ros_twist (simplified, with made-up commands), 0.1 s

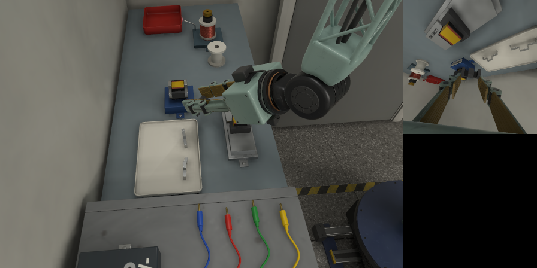R 863 -189 121, 59 -56 -58, 69 72 1, 54. Base. Camera 883 379 696, -2 -62 -79, -100 7 -2

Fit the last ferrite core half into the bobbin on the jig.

twist: {linear: {x: -0.128, y: -0.017, z: 0.017}, angular: {x: 0.01, y: -0.02, z: -0.92}}
gripper: {position: 0.047}
cmd_vel: {linear: {x: 0.000, y: 0.000}, angular: {z: 0.00}}
